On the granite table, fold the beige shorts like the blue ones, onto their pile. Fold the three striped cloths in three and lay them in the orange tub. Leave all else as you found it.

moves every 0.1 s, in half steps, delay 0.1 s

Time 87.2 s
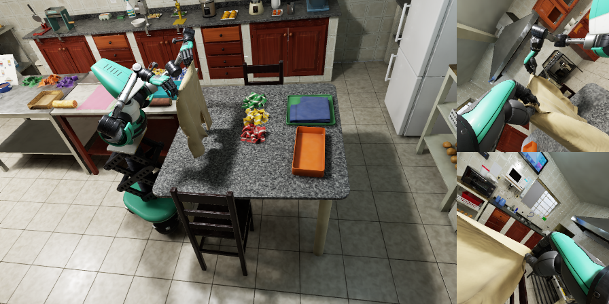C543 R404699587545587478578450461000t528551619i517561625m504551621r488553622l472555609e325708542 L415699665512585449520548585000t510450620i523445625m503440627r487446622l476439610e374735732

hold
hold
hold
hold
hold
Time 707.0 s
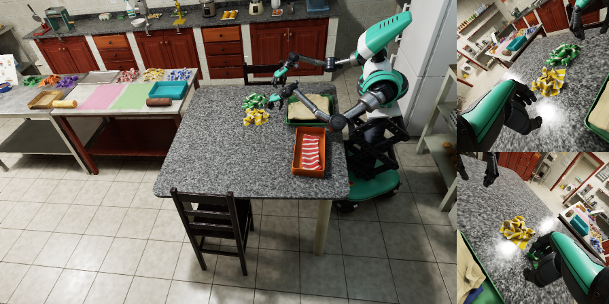C543 R557787723494600493404493475037t515521624i521573625m504573625r487573622l473575610e655776756 L543786654497600509579508439035t515478624i521428625m504428625r487427621l473425609e620771582

R463498525494494506500t500497500i500502500m500502500r500502500l500502500 L457498508509508503500t500502500i500498500m500498500r501498500l500498500
R469496521494494506500t500494500i500506500m500506500r500506500l500506500 L464498506508506503500t500507500i500493500m500493500r500493500l500493500
R478498515496496505500 L475498504506504502500
L489496502
R497498501499500502500
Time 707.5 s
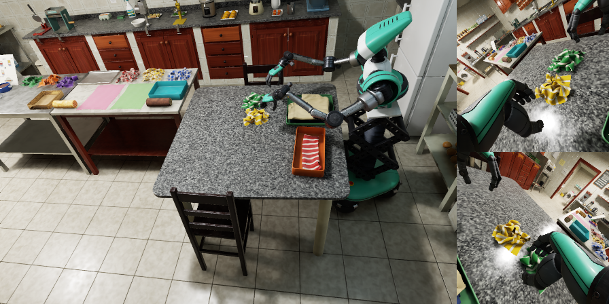C543 R548786728490599487406487470052t515513624i521580625m504580625r487581622l473584610e652773754 L533786656496599515575513435052t514486624i521420625m504420626r487419622l473417609e617769587

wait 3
L500500500
hold
L501500498
hold
hold
